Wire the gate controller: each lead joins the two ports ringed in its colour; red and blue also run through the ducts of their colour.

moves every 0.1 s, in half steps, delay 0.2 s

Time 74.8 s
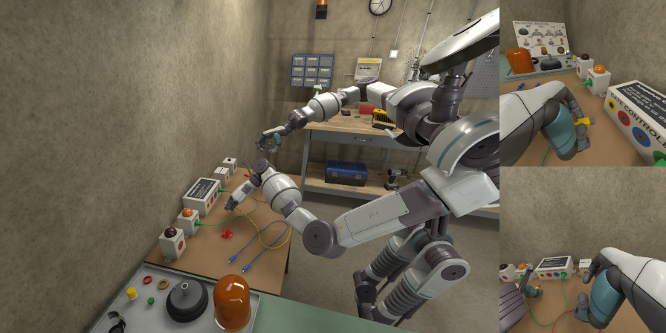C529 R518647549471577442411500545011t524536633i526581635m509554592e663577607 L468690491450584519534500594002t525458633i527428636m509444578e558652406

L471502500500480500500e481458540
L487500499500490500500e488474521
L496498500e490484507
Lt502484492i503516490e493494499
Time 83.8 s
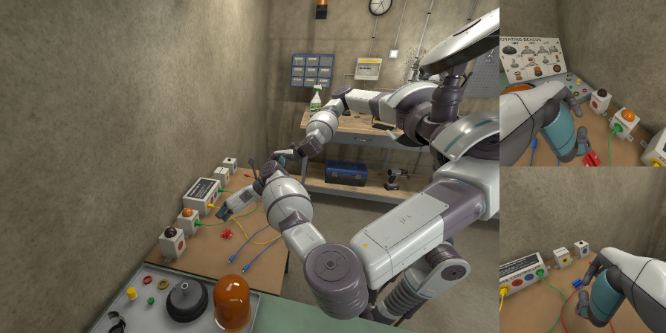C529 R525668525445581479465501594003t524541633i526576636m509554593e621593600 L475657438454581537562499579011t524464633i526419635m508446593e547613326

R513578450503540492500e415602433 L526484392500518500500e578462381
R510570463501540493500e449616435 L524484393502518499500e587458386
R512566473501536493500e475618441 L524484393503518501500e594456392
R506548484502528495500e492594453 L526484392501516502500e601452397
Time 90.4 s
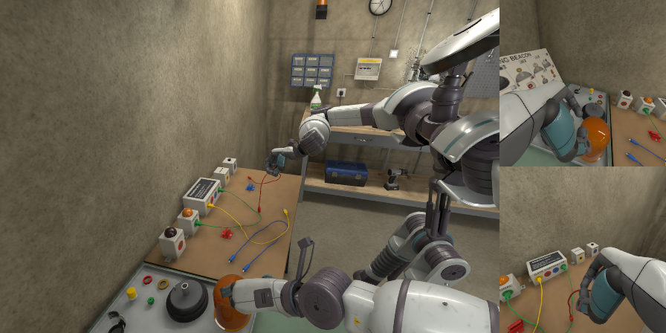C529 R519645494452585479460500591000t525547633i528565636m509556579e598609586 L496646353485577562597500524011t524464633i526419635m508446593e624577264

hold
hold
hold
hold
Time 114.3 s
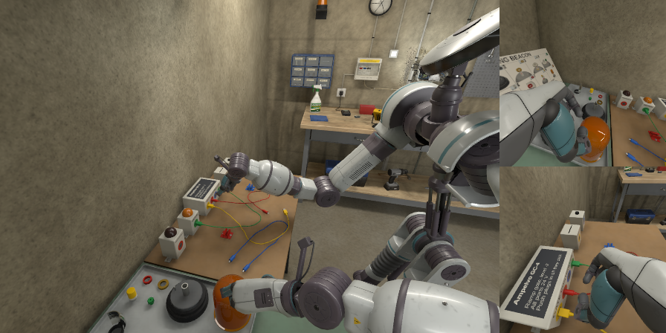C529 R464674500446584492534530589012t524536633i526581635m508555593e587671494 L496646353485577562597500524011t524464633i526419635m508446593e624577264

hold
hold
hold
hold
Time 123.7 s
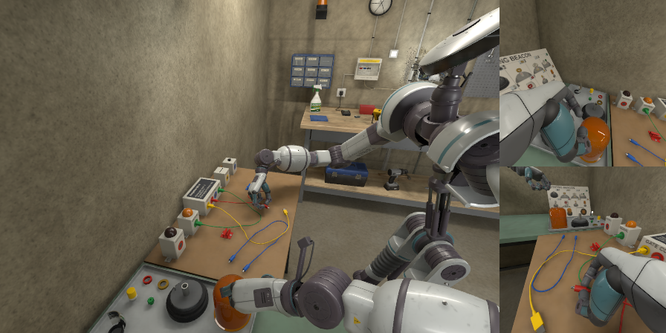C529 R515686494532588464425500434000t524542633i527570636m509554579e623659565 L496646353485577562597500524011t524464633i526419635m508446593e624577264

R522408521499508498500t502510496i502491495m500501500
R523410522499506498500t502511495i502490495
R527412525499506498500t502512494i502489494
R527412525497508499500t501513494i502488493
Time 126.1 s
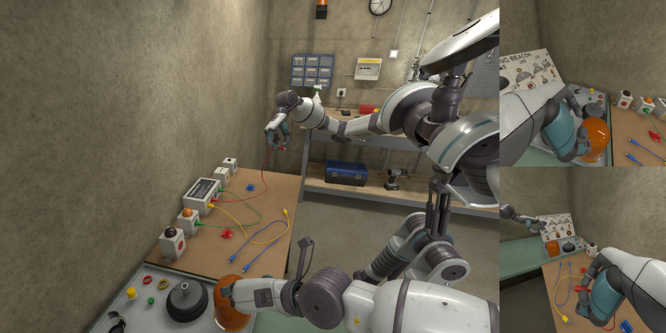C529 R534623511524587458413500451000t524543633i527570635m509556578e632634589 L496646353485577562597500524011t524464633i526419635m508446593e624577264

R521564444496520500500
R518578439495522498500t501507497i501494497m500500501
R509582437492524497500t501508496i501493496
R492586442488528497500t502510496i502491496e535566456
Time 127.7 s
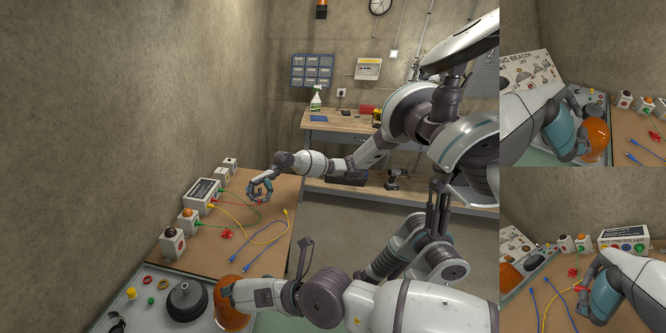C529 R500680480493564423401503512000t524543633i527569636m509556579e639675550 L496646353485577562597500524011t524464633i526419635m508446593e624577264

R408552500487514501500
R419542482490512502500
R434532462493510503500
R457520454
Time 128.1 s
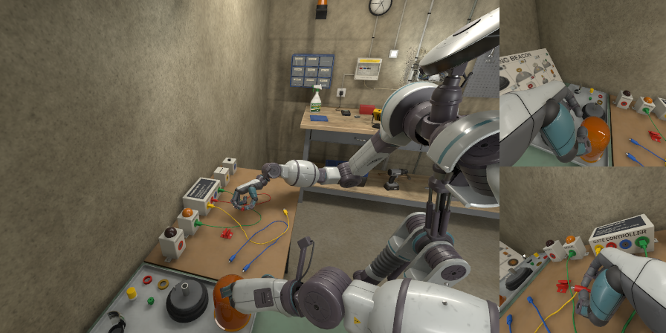C529 R484689480487557419402504519000t524543633i527569636m509556579e628678539 L496646353485577562597500524011t524464633i526419635m508446593e624577264

R477508460500504500500
R492500477
R498502490t501510496i502491495m500500499
Rt500507497i501494497
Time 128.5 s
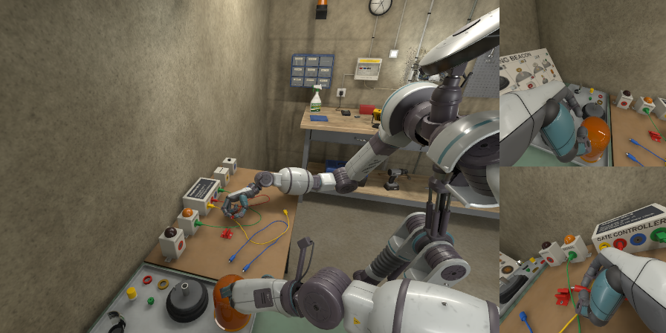C529 R476692471484554418403504522000t524543633i527569636m509556579e623680532 L496646353485577562597500524011t524464633i526419635m508446593e624577264

hold
Rt501507497
hold
R499500498
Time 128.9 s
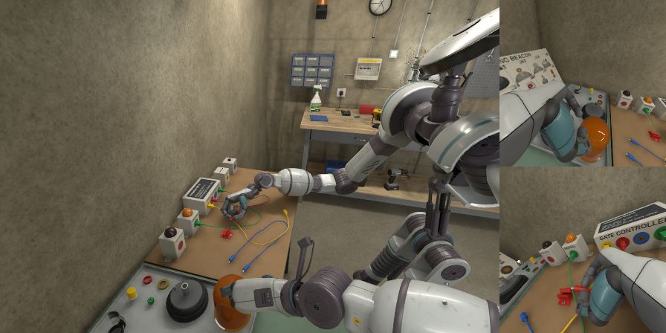C529 R476692471483555418403504523000t524543634i527570636m509556578e623680531 L496646353485577562597500524011t524464633i526419635m508446593e624577264

R494502483
R489504466
R484506450500502500500
R483506444
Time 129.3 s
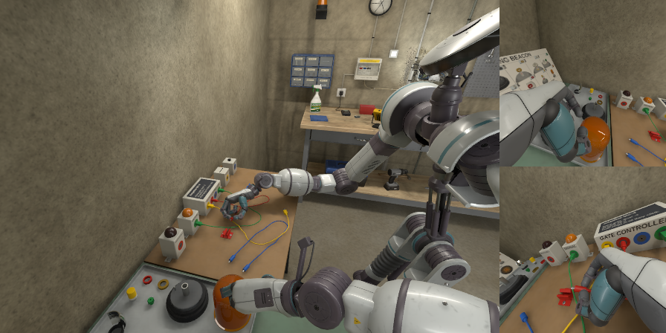C529 R475693469483555418403504523000t524543634i527570636m509556578e622681529 L496646353485577562597500524011t524464633i526419635m508446593e624577264

R485504443i501493497m500500501
R485500448
R486502449501498502500
R486502449
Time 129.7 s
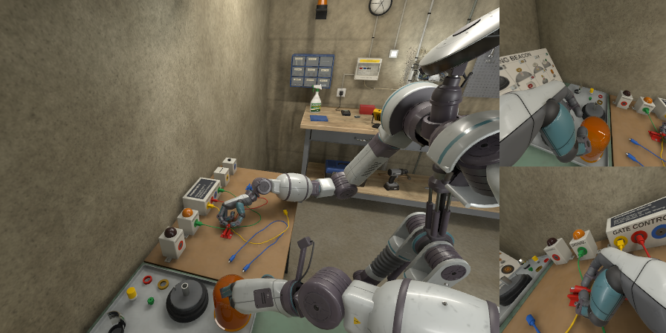C529 R472694458483555418403504524000t524543634i527570636m509556578e618682522 L496646353485577562597500524011t524464633i526419635m508446593e624577264

R486502449500498500500
R484500446
R484502446502500499500e477496478
R485504443506502499500e474490490
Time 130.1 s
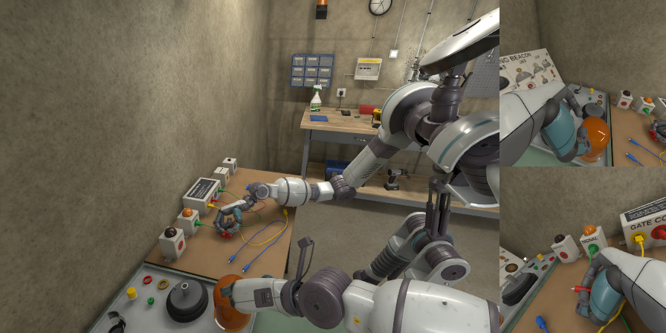C529 R469694448484555418403504522000t524543634i527570636m509556579e614683515 L496646353485577562597500524011t524464633i526419635m508446593e624577264

R485508448516506497500e471490489
R486512449526512495500t501508497e470492478
R488514453530518493500e469492475
R487506457530524493500t501509496i502491495e463488473
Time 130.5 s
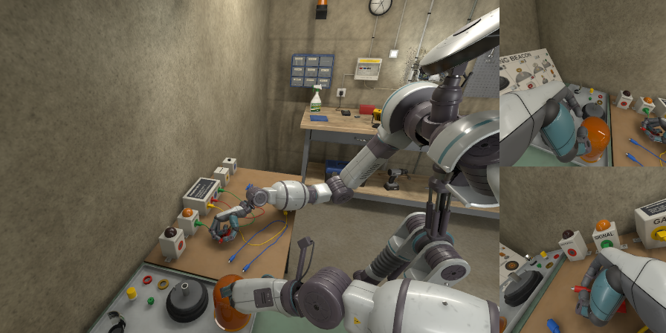C529 R466695437482561422403504525000t524543634i527570636m509556579e608681512 L496646353485577562597500524011t524464633i526419635m508446593e624577264

R486502460525528491500t501510496i502490495e464488464
R485502463518532487500t501512495i502489494e462488454
R484500464509536485500t502513494i502488493e456484456
R481500467502538486500t502514493i503487492e452478462
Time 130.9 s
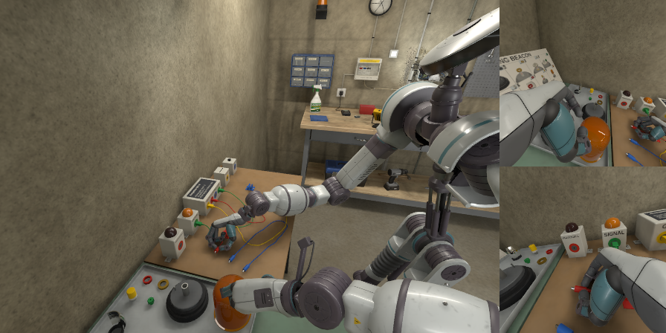C529 R463697429474575438409503542000t524543634i527569636m509556579e601679505 L496646353485577562597500524011t524464633i526419635m508446593e624577264

R479500472501538487500e459482448
R478500475498538486500e468486429
R480502476496538486500i501487493e473488420
R477498478496538486500e462478436
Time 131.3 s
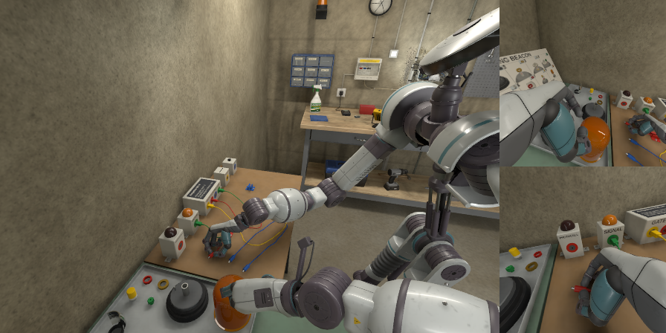C529 R458698423467578447424511564000t524543634i529569636m509556579e593675494 L496646353485577562597500524011t524464633i526419635m508446593e624577264

R477498484496538486500e450464461
R475498489494538487500e440456479
R474496492492538488500e439450486
R477498493492538488500e439450486
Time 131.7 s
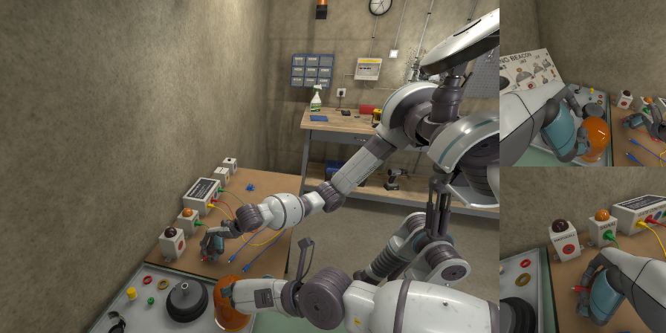C529 R454697420461580454445520581000t524543634i529569636m509556579e584669485 L496646352485577562597500524011t524464633i526419635m508446593e624577264

R479494496491538489500e440448488
R479494498491538489500e442446489
R481492502489538490500e447444489
R482490504489538490500e449444488
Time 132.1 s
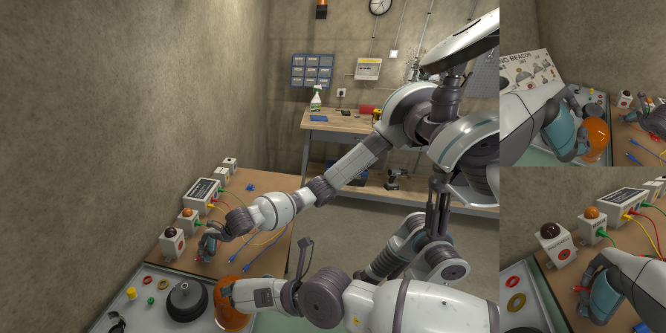C529 R449697419455580459470530591000t524543634i529569636m509556579e573659483 L496646353485577562597500524011t524464633i526419635m508446593e624577264

R484490507489536490500e454446490
R485490507488536492500e457448493
R487486510489538494500e461450496
R490482511489538494500e464452499
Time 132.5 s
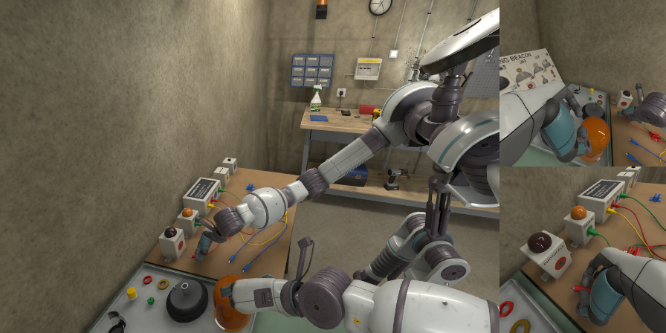C529 R445695420450580465497538592000t524543634i529569636m509556579e563649481 L496646353485577562597500524011t524464633i526419635m508446593e624577264

R495486513487536495500e470460501
R497484512487532495500t503513494i500488494e477466502
R499484512489526496500t503514493i500487493e483474501
R500490509494518496500e487482501
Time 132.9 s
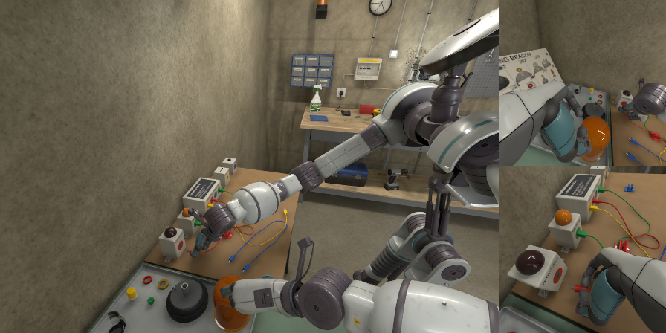C529 R443692423444578472522546586000t524543634i529569636m509556579e557640482 L496646353485577562597500524011t524464633i526419635m508446593e624577264

R500494504497510499500t503510495i502491495m500500499e491486504
R498496501t502507497i501494497
hold
hold
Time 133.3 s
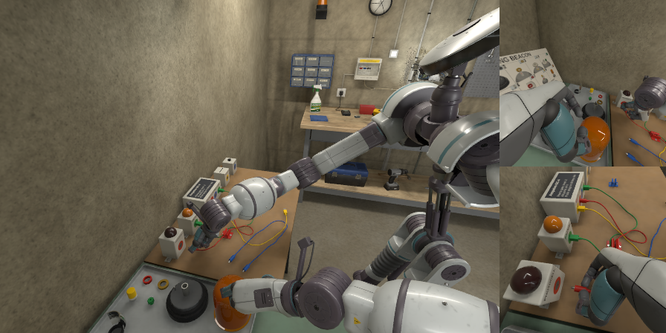C529 R443690424442578476532550581000t524543634i527569636m509556578e556637482 L496646353485577562597500524011t524464633i526419635m508446593e624577264

hold
hold
R490500502499498498500e491486504
R479502507e485476505
R474500510500496500500i501493496e484470503
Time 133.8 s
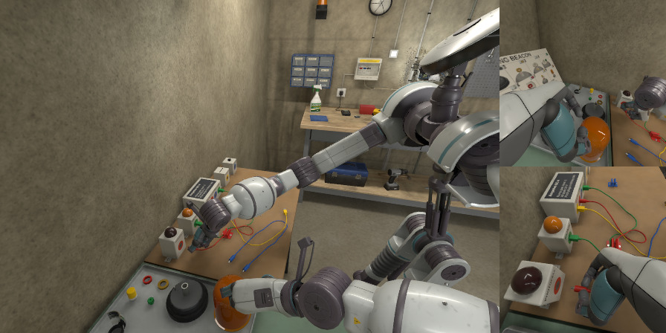C529 R442690424442578475532550581000t524543634i527570636m509556578e555637482 L496646353485577562597500524011t524464633i526419635m508446593e624577264

R477502508499496498500e487474499
R478498505e488476499
R483502506t501508496i501492496e488480497
R486500502t501507497i501493497e490480498
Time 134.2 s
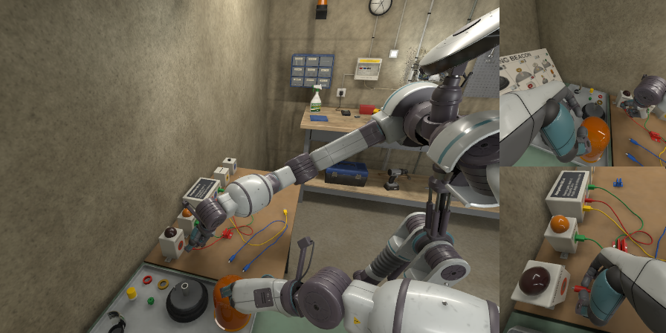C529 R437690426444578474531550581000t524543634i527570636m509556578e552631482 L496646353485577562597500524011t524464633i526419635m508446593e624577264

R486496504e491478500
R488500503e493480499
R491502504500500500500e493484499
Rt502508497i502493496
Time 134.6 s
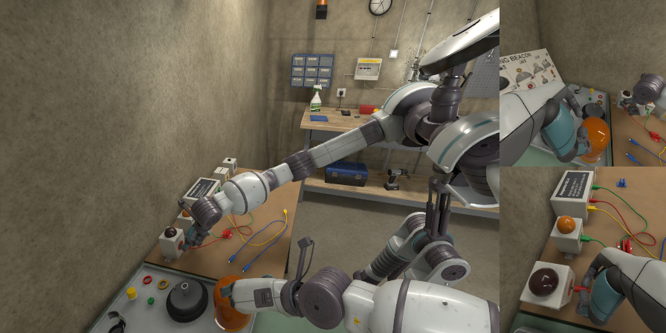C529 R435691427444578473531550581000t524543634i527570636m509556578e550627481 L496646353485577562597500524011t524464633i526419635m508446593e624577264

Rt502509496i502491495
Rt502510496i502490495
Rt502511495i501489494
R494500501t503515493i503486492m500500501
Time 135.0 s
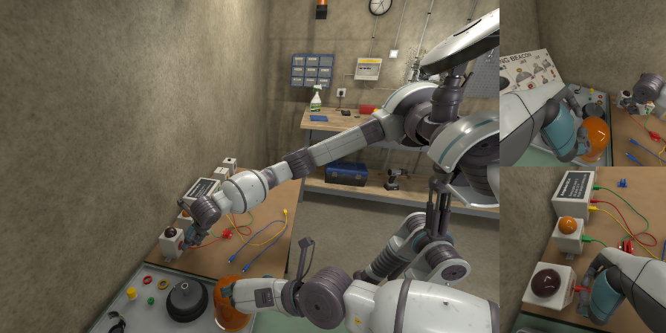C529 R434690427444578473531550581000t524543634i528570636m509556578e549626482 L496646353485577562597500524011t524464633i526419635m508446593e624577264

R490502502t504523487i505478486m500499502
R486500504t505527484i505474482e493484494
R482498504i501473480m500499500e490476493
R483502506i505473480m500501499e491478491
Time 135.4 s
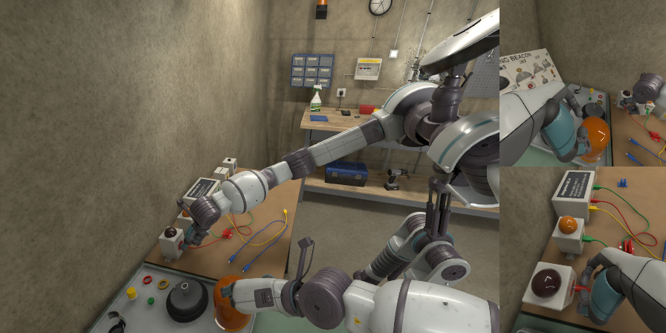C529 R433691427444578473531550581000t522544633i530570637m509556579e549625481 L496646353485577562597500524011t524464633i526419635m508446593e624577264

R485502505e494486492
Re498492495
hold
hold
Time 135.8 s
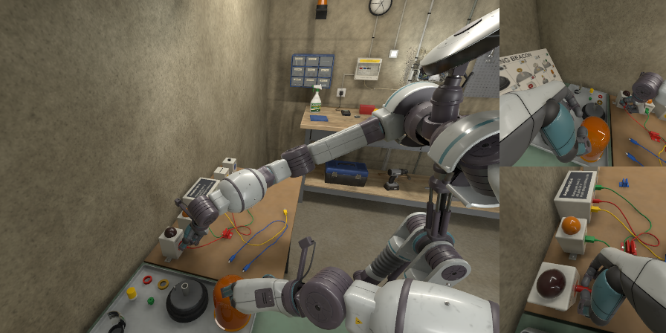C529 R432690427443578473530550581000t521544633i527570637m509556579e547622480 L496646353485577562597500524011t524464633i526419635m508446593e624577264

R495502502
R496502502t506520489i504479486e497492503
Rt502507497i501492496e497490503
R496502502t500499500i499500500
Ri500501500
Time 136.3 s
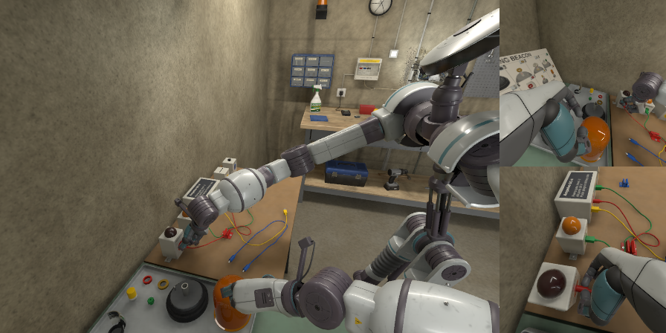C529 R432690427443578473530550581000t522544633i528570637m509556579e547621481 L496646353485577562597500524011t524464633i526419635m508446593e624577264

Rt500499500i500501500
Rt500499500i500501500
Rt501497500i500503500
Rt502494500i499508499m500499504
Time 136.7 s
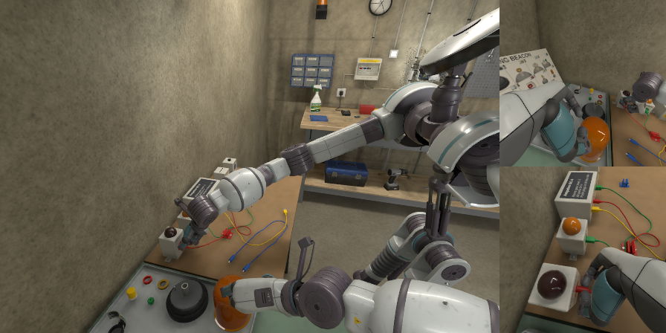C529 R431690428443578474531550581001t521542633i527571637m509556579e547621481 L496646353485577562597500524011t524464633i526419635m508446593e624577264

Rt503494500i499508499m500498508
Rt502497500i499504499m500498509
R502496499t501501500i500500499m500499509
R507484497t500503500i500498500m500500506e497490517
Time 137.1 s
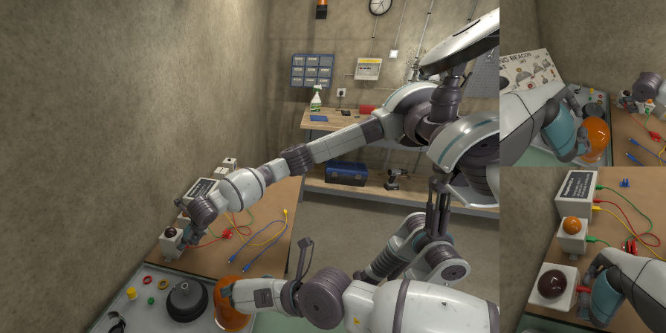C529 R431691428444578473531550581010t523537633i526579636m509554584e547621481 L496646353485577562597500524011t524464633i526419635m508446593e624577264

R514470496t501499500i500502500e492478530
R524456494m500501502e488472543
R535450491e497492543
R547444488t500499500e510522537
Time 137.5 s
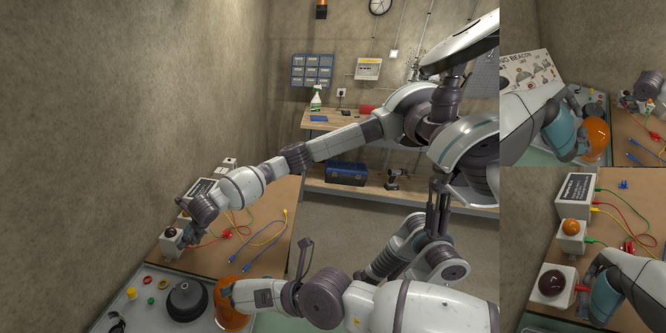C529 R433687427443578474530550581009t524538633i526579635m509554592e545618486 L496646353485577562597500524011t524464633i526419635m508446593e624577264

R552442485e519540527
R543450489500500500500e518536516
R532464492e512526508
R515482495
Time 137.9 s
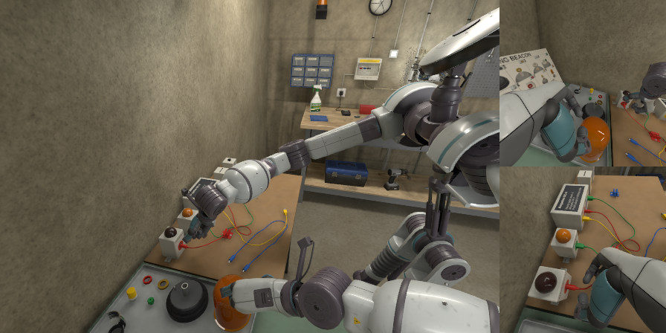C529 R443675424444578473530550581011t524536633i526581635m509555593e548623492 L496646353485577562597500524011t524464633i526419635m508446593e624577264

hold
hold
hold
R503500501502494499500
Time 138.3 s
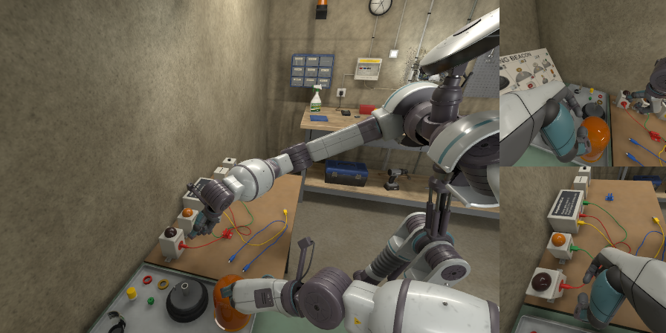C529 R446672423443578473530550581011t524536633i526581635m509555593e549625493 L496646353485577562597500524011t524464633i526419635m508446593e624577264

R505500502504486500500
R511500504509478500500
R517502508513472501500
R526504510515466500500
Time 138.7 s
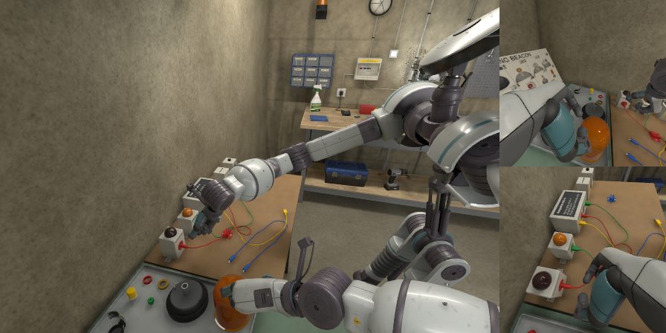C529 R447672424445579472525548584011t524536633i526581635m509555593e549625495 L496646353485577562597500524011t524464633i526419635m508446593e624577264

R534504513515464500500
R544506515514464502500e511502563
R551508516514464502500e513502569
R557512518515464504500e517504571
